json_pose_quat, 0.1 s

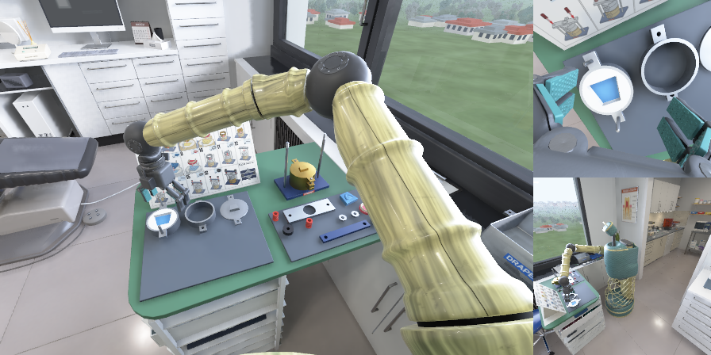R 696 256 106, 0 -1 -100, -42 -91 1, 112. Base. Head -5 40. Camera 135 -8 656, 76 -7 -64, -9 -100 0
{"arm": {"position": [0.696, 0.256, 0.106], "rotation": [0.003, 0.977, -0.213, -0.001], "gripper": 0.112}, "base": [0.000, 0.000, 0.000], "head": [-0.091, 0.700]}

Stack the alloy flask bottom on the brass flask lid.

{"arm": {"position": [0.686, 0.283, 0.083], "rotation": [-0.002, 0.979, -0.202, 0.002]}, "head": [-0.093, 0.700]}
